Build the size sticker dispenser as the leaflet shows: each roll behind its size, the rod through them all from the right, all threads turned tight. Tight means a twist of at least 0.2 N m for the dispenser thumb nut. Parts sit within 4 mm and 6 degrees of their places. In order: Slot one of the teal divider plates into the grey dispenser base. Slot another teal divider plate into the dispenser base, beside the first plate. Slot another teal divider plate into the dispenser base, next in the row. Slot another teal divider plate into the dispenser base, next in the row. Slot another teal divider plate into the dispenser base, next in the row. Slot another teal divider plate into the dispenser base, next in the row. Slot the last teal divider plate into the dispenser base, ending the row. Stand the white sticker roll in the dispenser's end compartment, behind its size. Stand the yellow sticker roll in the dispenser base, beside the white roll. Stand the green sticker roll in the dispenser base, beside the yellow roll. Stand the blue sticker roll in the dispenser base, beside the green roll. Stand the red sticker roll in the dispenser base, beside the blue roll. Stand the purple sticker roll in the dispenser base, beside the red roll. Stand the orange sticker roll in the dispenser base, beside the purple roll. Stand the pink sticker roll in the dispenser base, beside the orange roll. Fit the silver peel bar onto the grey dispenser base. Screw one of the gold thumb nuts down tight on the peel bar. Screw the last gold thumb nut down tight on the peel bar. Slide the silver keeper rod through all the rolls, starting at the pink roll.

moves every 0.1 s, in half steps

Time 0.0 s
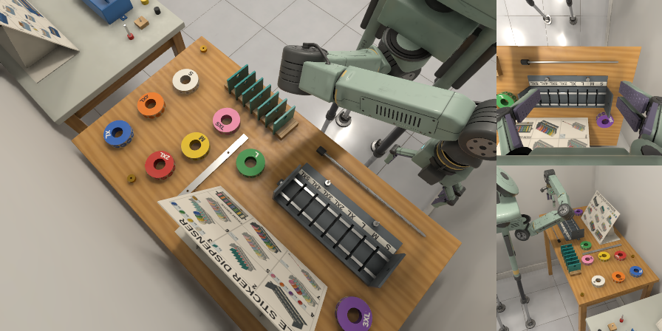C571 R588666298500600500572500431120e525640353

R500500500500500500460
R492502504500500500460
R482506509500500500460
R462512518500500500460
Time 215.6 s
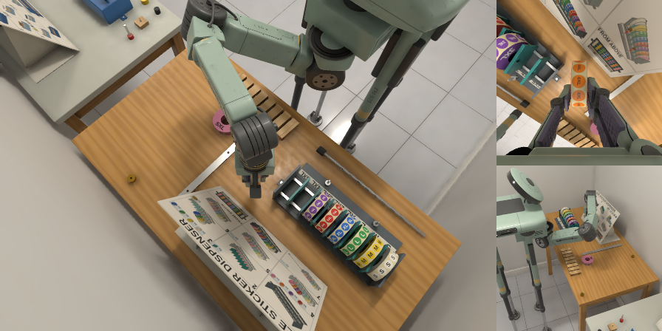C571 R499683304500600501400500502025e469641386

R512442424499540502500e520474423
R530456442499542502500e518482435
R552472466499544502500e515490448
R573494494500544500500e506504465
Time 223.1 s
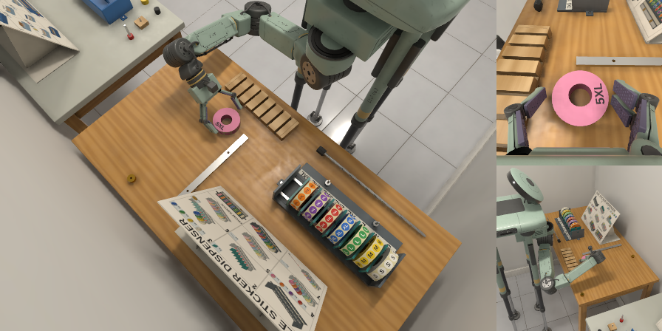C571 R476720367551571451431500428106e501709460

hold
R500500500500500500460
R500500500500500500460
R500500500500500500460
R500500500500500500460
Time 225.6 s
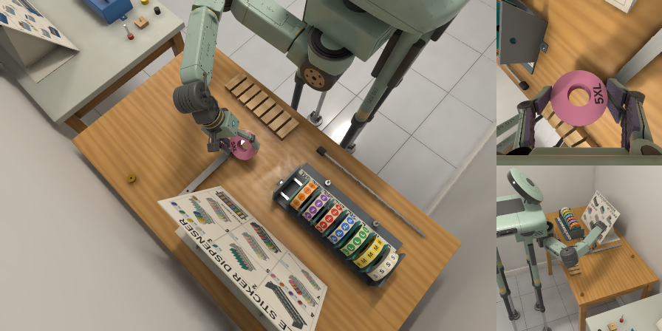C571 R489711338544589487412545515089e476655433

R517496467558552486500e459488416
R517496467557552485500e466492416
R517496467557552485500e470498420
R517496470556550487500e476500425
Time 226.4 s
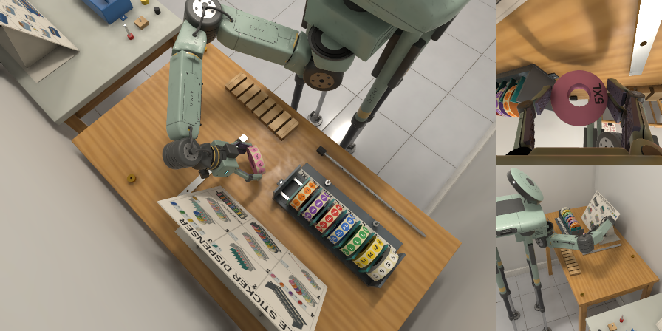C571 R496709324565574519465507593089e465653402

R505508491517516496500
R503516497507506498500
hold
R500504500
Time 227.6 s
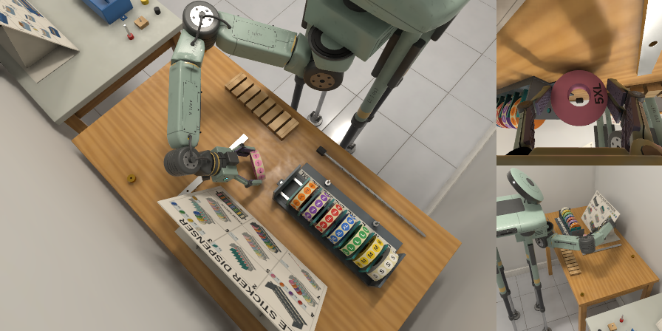C571 R497715323567571520472500596089e464656400

hold
R500502500
hold
hold
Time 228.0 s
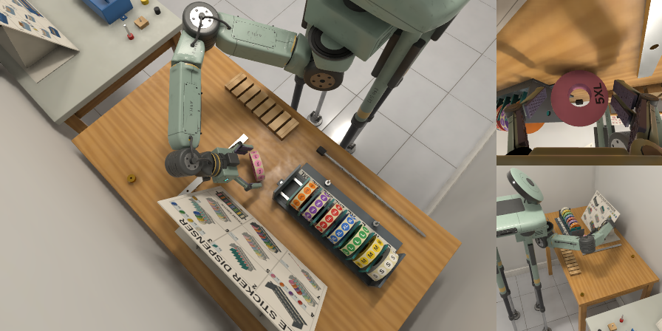C571 R497716323567572520472499596106e464656400

hold
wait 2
R497488500
R494472498
R491454498497496500500
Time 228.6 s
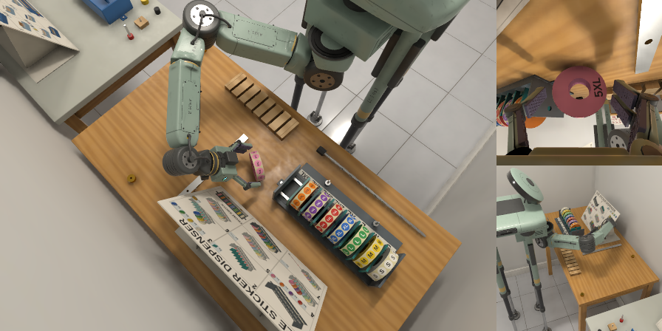C571 R496713323567572520472499596106e464655400

R490446497496490502500
R496458499489480507500
R503474500482466509500
R506484502477454512500
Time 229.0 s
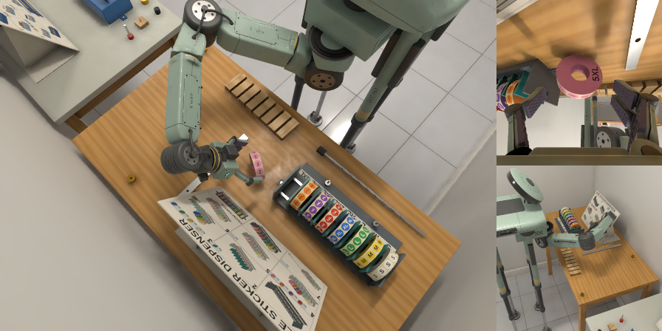C571 R495704323560576524457506590106e465651398

R507486504472444515500
R509486505470440517500
R510486503469436518500
R509486502470438517500
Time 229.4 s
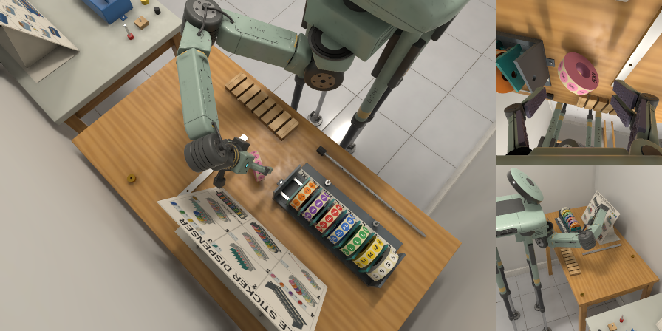C571 R497700323534590527417516553106e465650397

R509486502470440517500
R509486502470440517500
R509486502467438517460
R507486501470442517460
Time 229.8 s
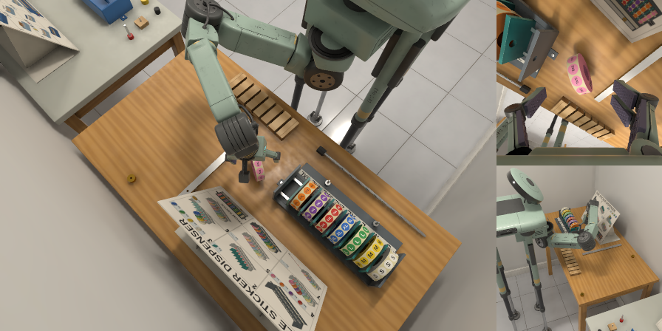C571 R499698324514598517402512512106e465651399

R507486501472446515460
R507490501478456510460
R504494501485468508460
R503502500491480505460
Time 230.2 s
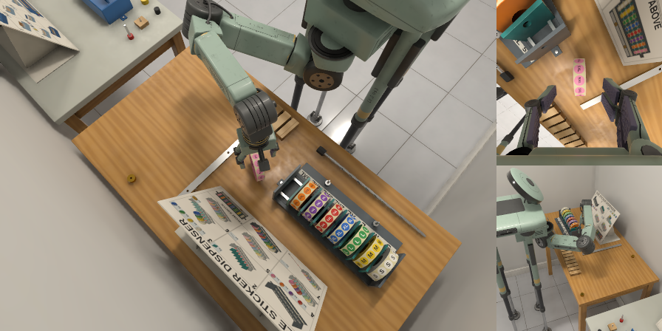C571 R500695324500600501403501475073e465655404

R503508500496492502500
hold
R500502500500500500500
hold
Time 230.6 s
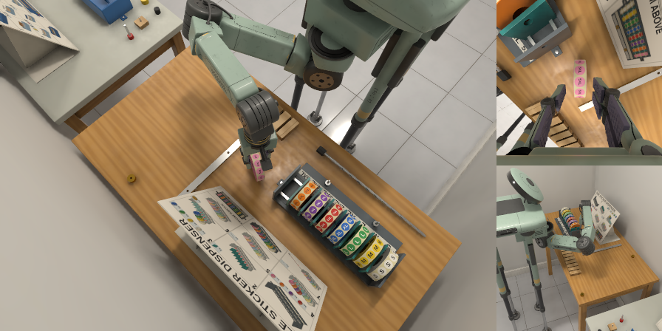C571 R501696324500600500404500473047e464656404

hold
R499508502
R500518503
R500530503
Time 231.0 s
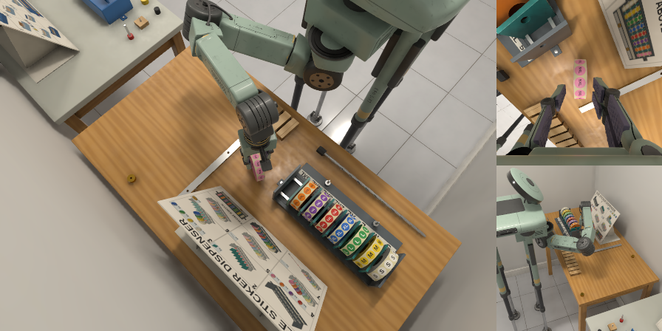C571 R501698324500600500404500473047e464657405

R499536502
R500530500
R500520500
R500510500
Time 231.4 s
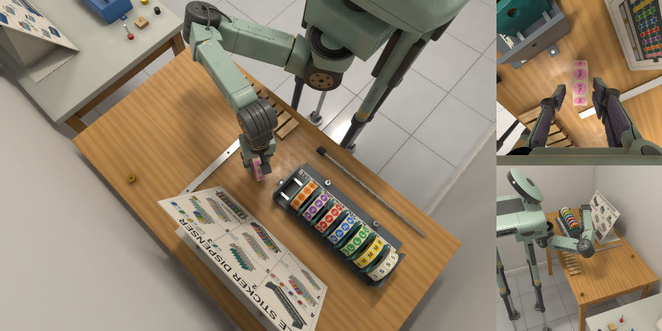C571 R501705324500600500404500473047e464660405

R500504500
hold
R500500500500498500460
R500500500500498500460
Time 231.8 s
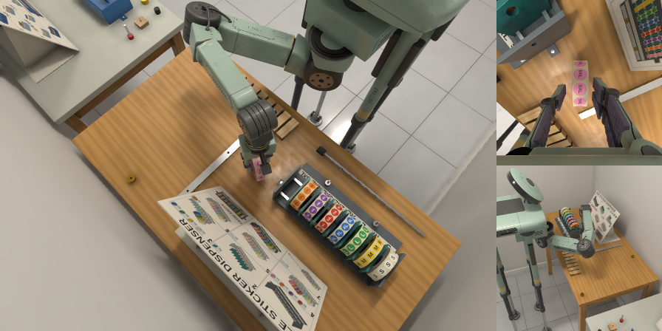C571 R501705324500600500404500472044e463660405

R500500500500500500460
R500498500500500500460
hold
R500500500
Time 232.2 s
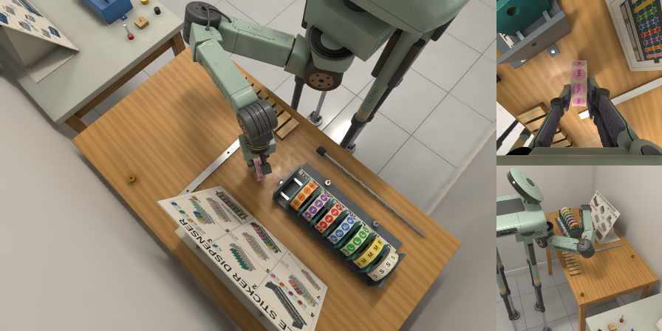C571 R501705324500600500404500472025e463660405

hold
hold
hold
hold
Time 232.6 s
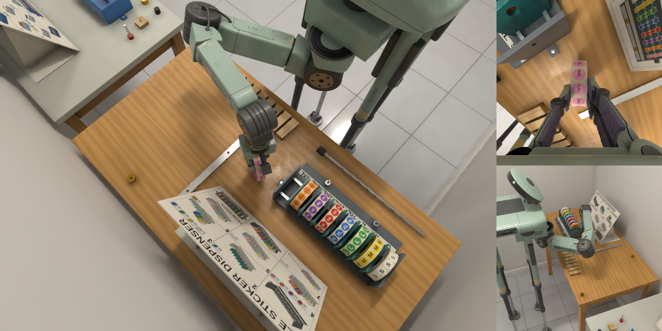C571 R501705324500600500404500472025e463660405

hold
hold
R500486500
R500472500500502500500
R500462500500512500500
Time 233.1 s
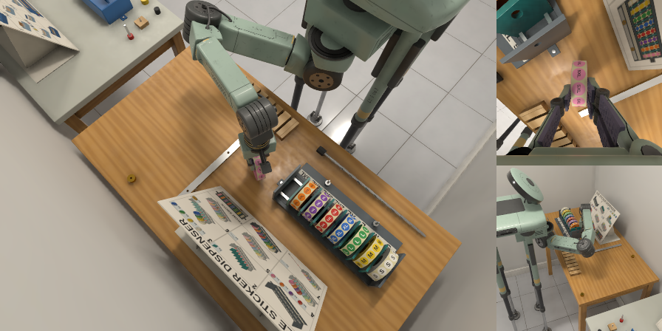C571 R501702324500600500404500472025e464659405

R501454498500522500500
R505444497500536500500
R507436495500548500500
R507432488500558500500
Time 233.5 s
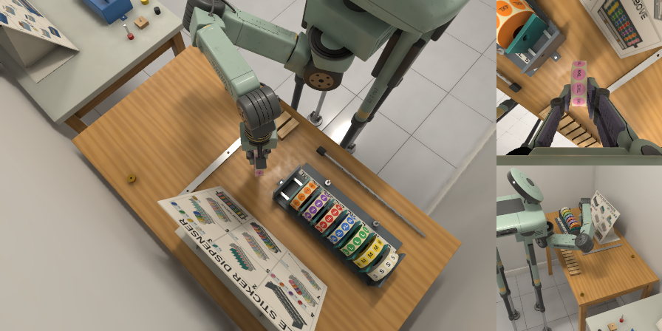C571 R501690324500600500400500498025e467648405

R509434476500564500500
R510454451500560500500e511460452
R512472429500556500500e496488421
R522490427500548500500e490506413
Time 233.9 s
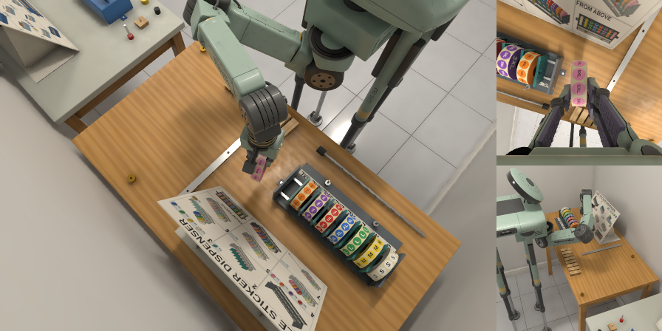C571 R504680314500600501410500543025e470639395

R536498442499540502500e490512421
R560502469499530502500e499502442
R577504492498524499500e501504452
R579504506498518499500e503502466
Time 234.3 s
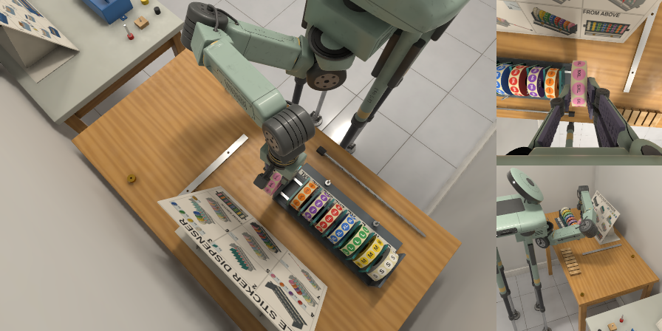C571 R516680306500600500424500565025e470640381

R565504510500512500500e508492475
R540510508501508498500e503498484
R519514505e495512488
R506510502e494514492
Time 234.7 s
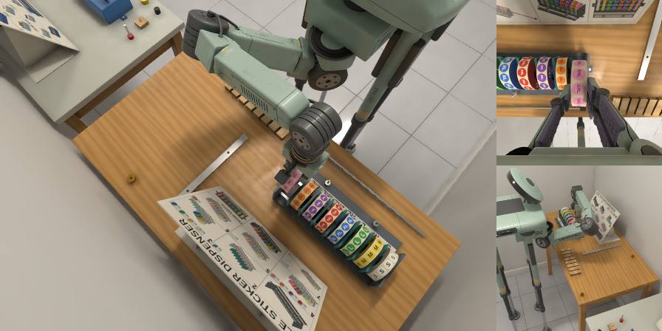C571 R526682307500600500428500570025e470640376

hold
hold
hold
R497508500
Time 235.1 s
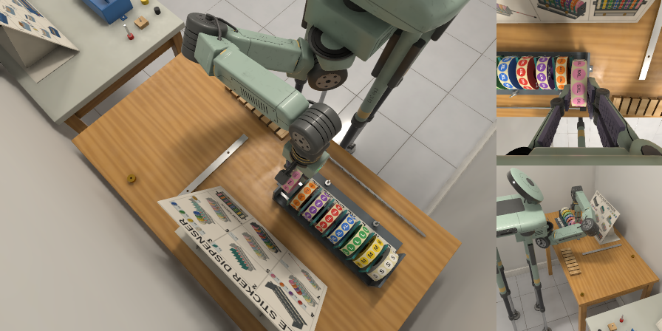C571 R526682307500600500428500569025e470641376

R497522500
R499540502
R499556502
R499560502
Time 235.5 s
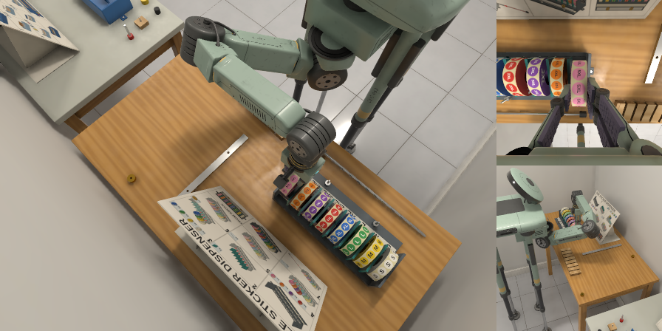C571 R526693308500600500428500569025e468644376

R500554500
R500536500
R500522500
R500508500
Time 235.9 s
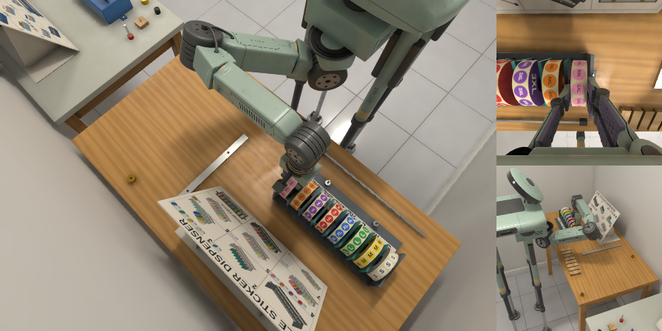C571 R526700308500600500428500569025e467647376

hold
hold
R502502501500500500510
R502502501500500500506
hold
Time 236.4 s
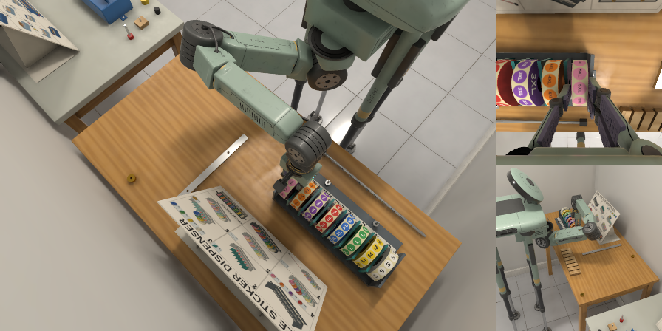C571 R526700308500600500428500569031e467647376

hold
hold
hold
R500486500
R498470499
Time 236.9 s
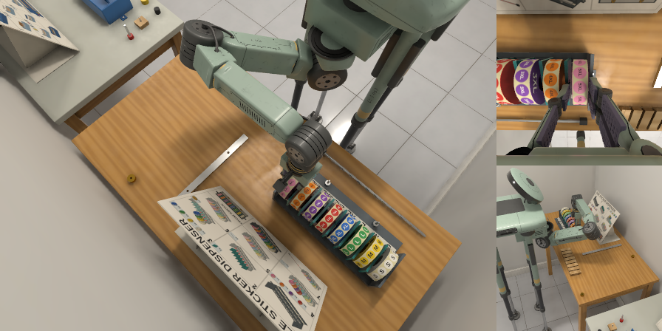C571 R526698308500600500428500569031e467647376

R491452498e503492503
R478440495
R452446489
R426458485500500500505
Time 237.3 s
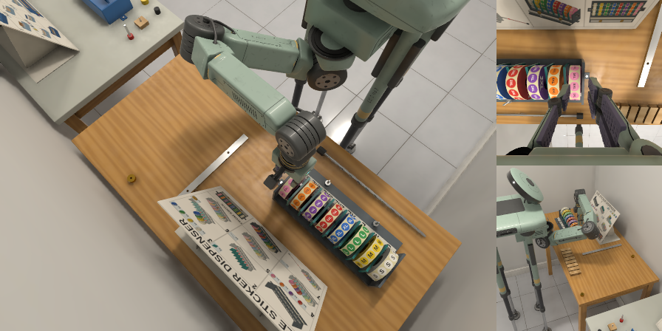C571 R518686306500600500428500569031e468645378

R409470484
R401478484
R397490492
R397504502
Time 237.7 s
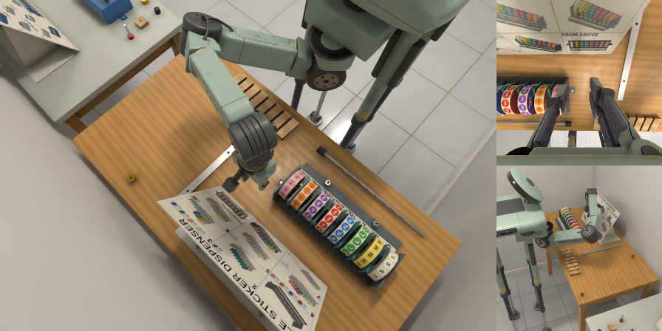C571 R499682303501600500428501569036e466648384

R402522514
R407536524e496510554
R416550534e498510564
R428558542
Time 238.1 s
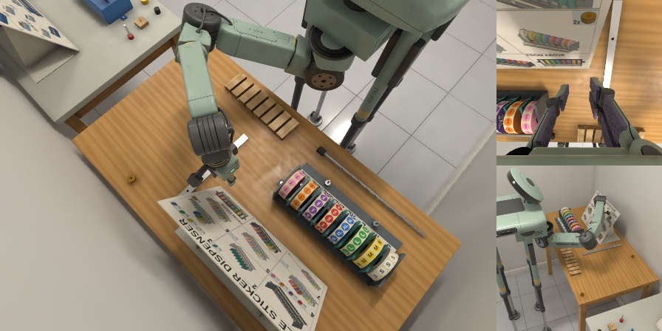C571 R477691310501600500428501570036e464652395

R431566544
R436566545e507512560
R444558542e511502556
R451552537500502503500
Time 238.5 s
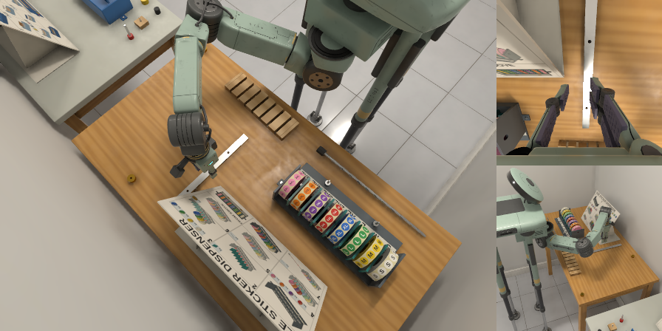C571 R463705319501600500428501570036e465657408

R469542521
R487532510
R497516503500500500500
hold
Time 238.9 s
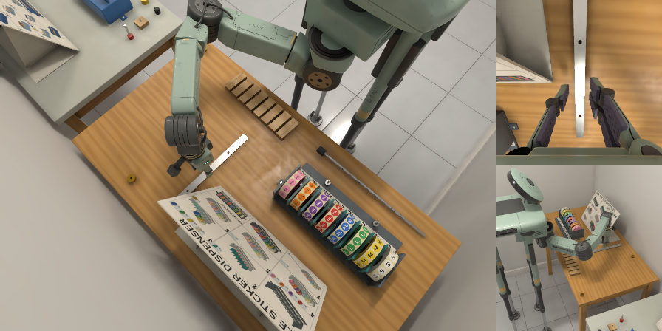C571 R460711321500600500429500570036e465661411

hold
R498510499
R498522499
R498538499500498500500
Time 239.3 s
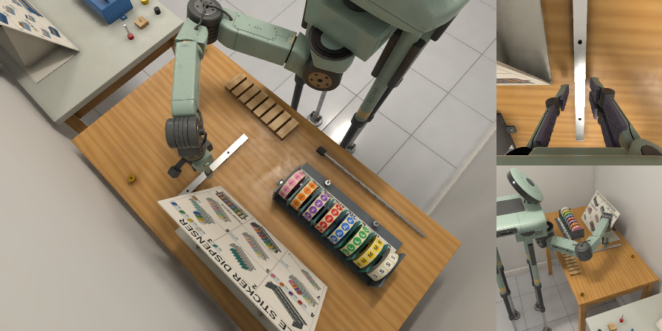C571 R460713321500600500429500570036e464662411

R497548497
R500542497
R500526500
R500512500
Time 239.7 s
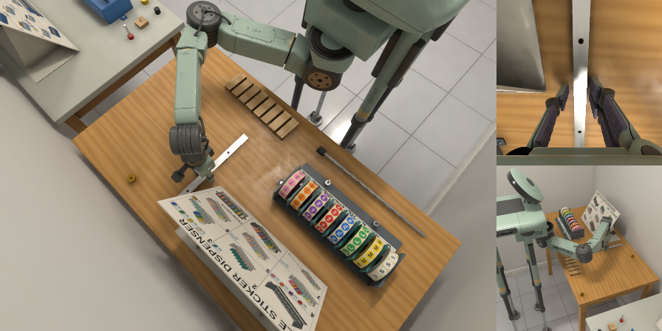C571 R460722321500600500428500569036e464666411

hold
hold
R500498500500500500464
hold
hold
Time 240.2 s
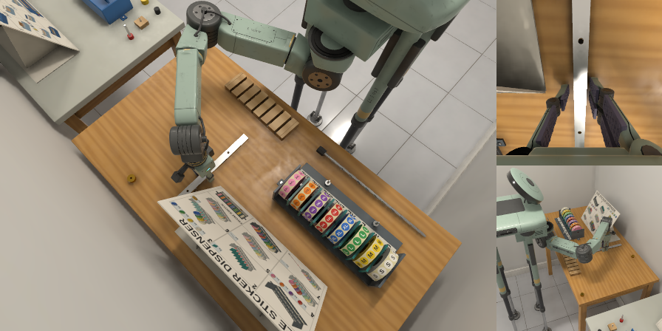C571 R460722321500600500428500569032e464666411

hold
hold
hold
hold
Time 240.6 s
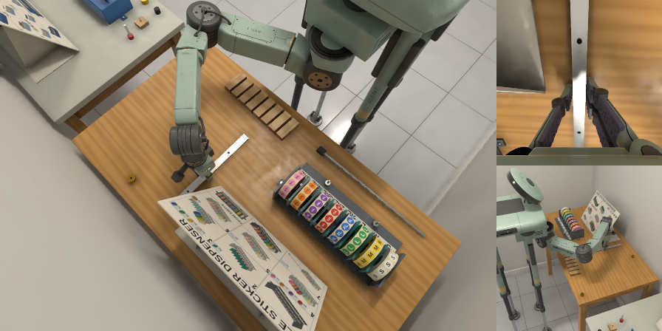C571 R460722321500600500428500569022e464666411

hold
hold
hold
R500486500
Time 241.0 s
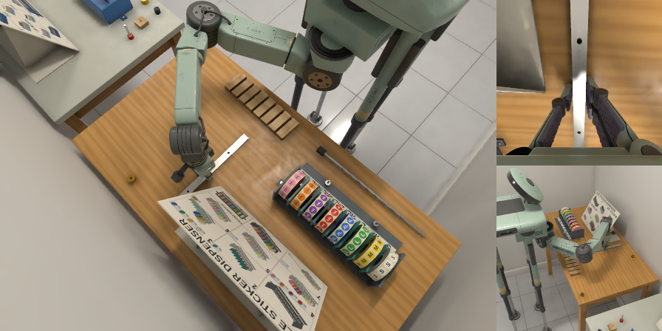C571 R460722321500600500428500569021e464666411

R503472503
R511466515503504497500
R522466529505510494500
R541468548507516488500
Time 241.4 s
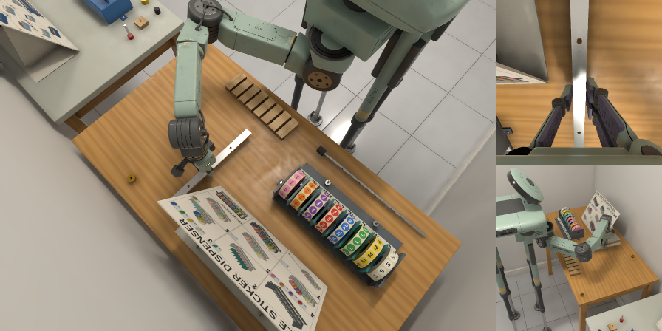C571 R462716323501600501429500571021e465662413

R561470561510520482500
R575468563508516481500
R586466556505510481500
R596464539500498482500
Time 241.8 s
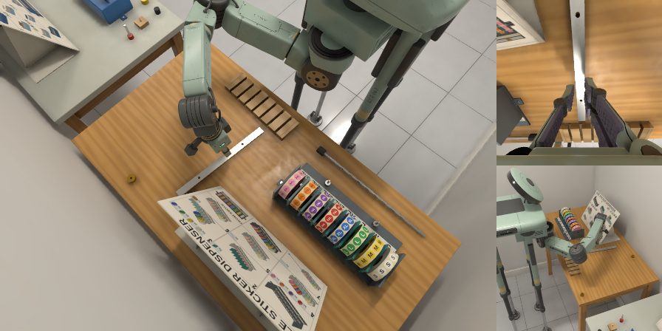C571 R478708337515599505440505580014e469659423

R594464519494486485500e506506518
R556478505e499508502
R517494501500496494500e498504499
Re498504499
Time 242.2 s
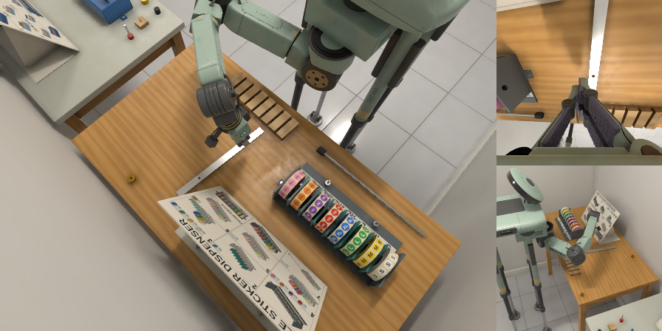C571 R491703339521598504435511575000e470660426

hold
R498500499499500502536
R490502497499500504500
R476504491499500507500
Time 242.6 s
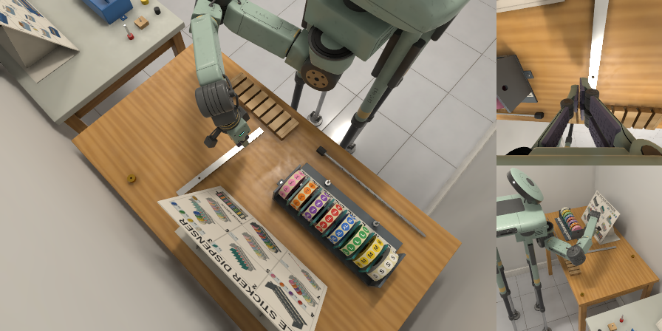C571 R490704339520598503435511575005e470660426

R459508481498502512500
R444512474497502516500
R435514469497502519500
R434514470496502520500
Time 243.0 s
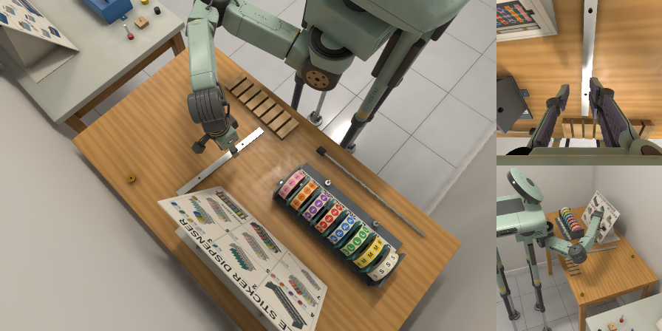C571 R478706334510600502435505576036e469659422

R447514476497502519500
R466516485498502512500
R484518491498500506500
R493516496499500504500
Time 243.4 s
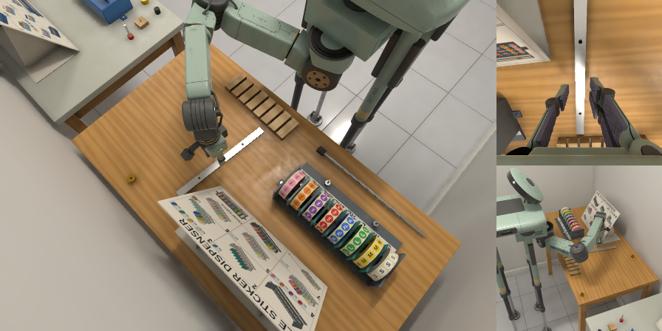C571 R470709330501600500436501577036e468659420

R499510502
hold
R500500500
hold
R500502500
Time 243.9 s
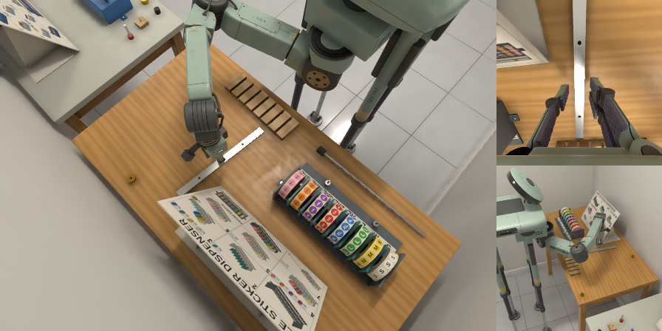C571 R470711330500600500436500577036e468659420

R500512500
R498526499
R500542497500498500500
R501548498
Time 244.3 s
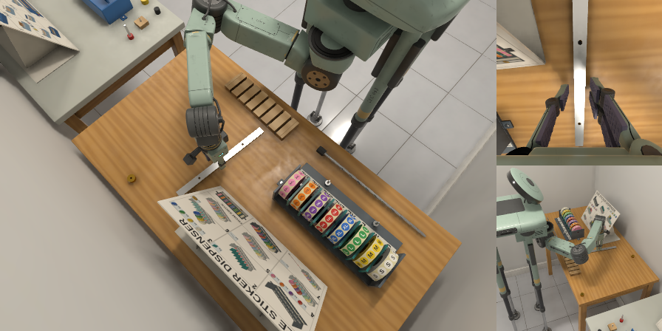C571 R470718330500600500435500576036e467661420

R500536500
R500520500
R500510500
hold
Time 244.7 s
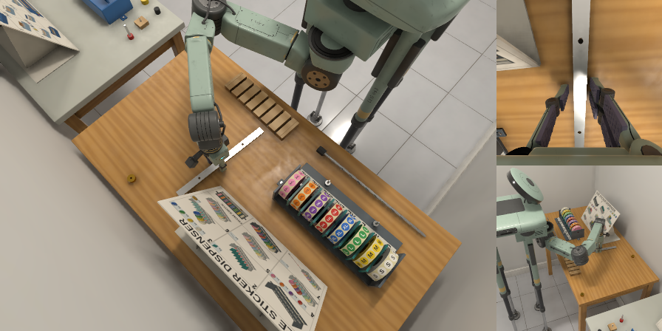C571 R470722330500600500435500576036e467664420

R500500500
R500500500500500500464
hold
hold
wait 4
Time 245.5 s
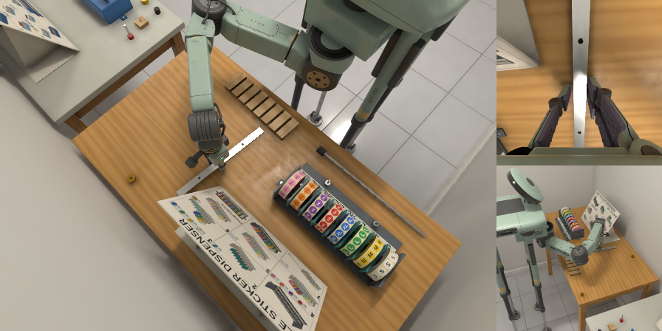C571 R470722330500600500435500576025e467664420

hold
hold
hold
hold
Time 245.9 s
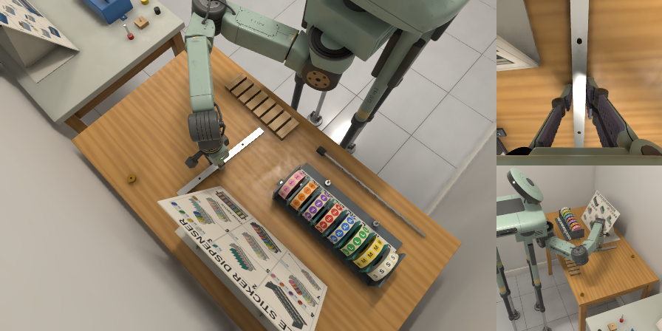C571 R470722330500600500435500576022e467664420

hold
hold
hold
R500486500
